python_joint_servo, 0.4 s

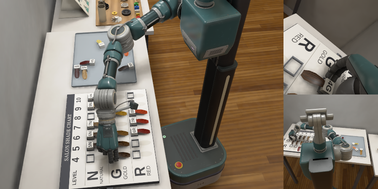R joints 78 -12 -88 53 85 -50 -13, 547 315 38, 2 0 -100, 24 97 0, 30, tips 14 24 124, 24 69 125, 6 69 125, -10 43 56, -22 42 51. Torso joints 677. Base. Camera 669 978 1070, -23 -65 -73, -94 34 0
arm.servo_j([1.359, -0.214, -1.544, 0.932, 1.478, -0.865, -0.226])
arm.gripper.move(0.030)
arm.move_thumb(0.014, 0.024, 0.124)
arm.move_index(0.024, 0.069, 0.125)
arm.move_middle(0.006, 0.069, 0.125)
arm.move_ring(-0.010, 0.043, 0.056)
arm.move_little(-0.022, 0.042, 0.051)
torso.move(0.677)
base.move(0.000, 0.000, 0.000)

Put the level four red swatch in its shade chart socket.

arm.servo_j([1.376, -0.208, -1.536, 0.949, 1.477, -0.879, -0.206])
arm.gripper.move(0.035)
arm.move_thumb(0.014, 0.022, 0.124)
arm.move_index(0.024, 0.072, 0.125)
arm.move_middle(0.006, 0.072, 0.125)
arm.move_ring(-0.010, 0.041, 0.062)
arm.move_little(-0.022, 0.040, 0.056)
